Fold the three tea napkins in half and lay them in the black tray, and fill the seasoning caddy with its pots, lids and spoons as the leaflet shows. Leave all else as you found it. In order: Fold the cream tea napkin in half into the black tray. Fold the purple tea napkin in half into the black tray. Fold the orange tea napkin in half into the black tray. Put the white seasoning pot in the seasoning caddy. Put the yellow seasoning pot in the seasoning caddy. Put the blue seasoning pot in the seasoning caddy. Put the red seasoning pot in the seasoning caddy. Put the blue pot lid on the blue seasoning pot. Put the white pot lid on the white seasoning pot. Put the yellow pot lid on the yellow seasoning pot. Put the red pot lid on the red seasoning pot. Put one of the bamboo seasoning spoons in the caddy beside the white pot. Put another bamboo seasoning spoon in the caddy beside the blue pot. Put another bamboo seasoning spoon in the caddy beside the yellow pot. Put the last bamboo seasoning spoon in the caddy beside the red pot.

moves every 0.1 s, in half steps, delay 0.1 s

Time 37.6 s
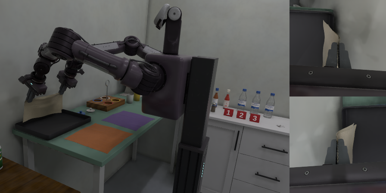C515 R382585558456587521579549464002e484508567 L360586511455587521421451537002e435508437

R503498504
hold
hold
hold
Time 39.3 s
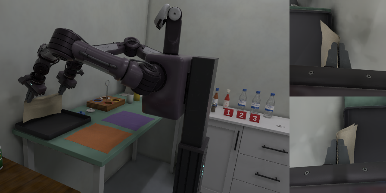C515 R382587559455587521579550464002e483509567 L359587511455587521422450537002e434509438

R512524498 L510522497500500500500
R516522496 L513522494
R516518496 L517520493
R521518493 L519518493
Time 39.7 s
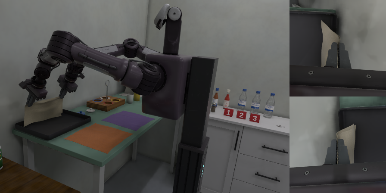C515 R383592558455587522578550463002e483511568 L361592510455587521421450537002e434510436

R525518490 L523516491
R525516492 L525516490e496522486
R525516492 L523514491e496524486
R523516491 L523516491
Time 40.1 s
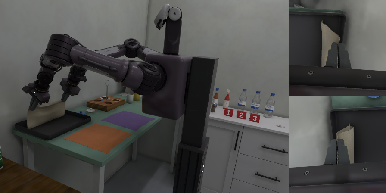C515 R388596556455587522578550463002e484511571 L365596508455587521422450537002e434513432

R523514493 L523516491
R523516493 L523514493
R523516493 L523514493
R525516490 L523516491
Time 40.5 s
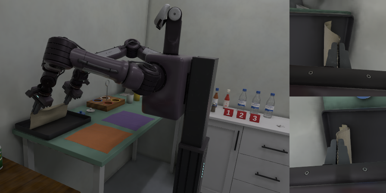C515 R392600554455587522578550463002e484512573 L370599506455587521422450537002e434515429

R523516491 L523518491
R523518491 L523516491
R523516493 L523516493
R521516493 L521516493
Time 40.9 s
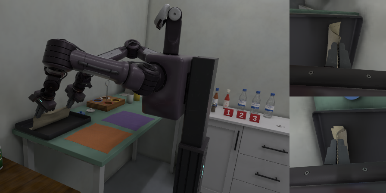C515 R396604552455587522578550463002e485512575 L374603504455587521421450537002e435517426

R521518493 L521518493
R521518493 L521518493
R521518493e498504498 L521516491
R521518491 L521516491
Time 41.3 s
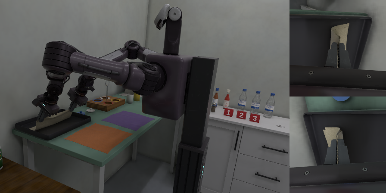C515 R400608550455587522578550463002e485514576 L378608502455587521421450537002e435519423

R521518491 L521518493
R521520493 L521520493
R521518495 L519518493
R521518493 L521518493e499518494
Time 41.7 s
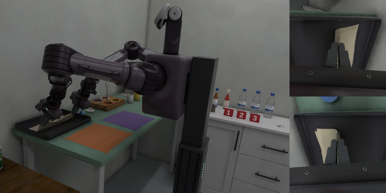C515 R405612548455587522578550463002e484514576 L382612500455587521422450537002e436520421

R519518493 L521518493e501522490
R519516493 L517516491
R515514494 L515514494
R512512496 L514510496
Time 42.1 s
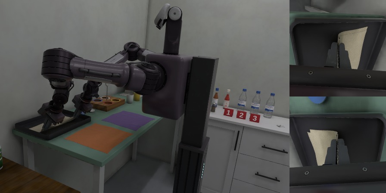C515 R408616547455587522578550463002e484516577 L386616499455587521421450537002e436524419

R510508499 L510506499
R506502499
R504498499
L502498500
hold
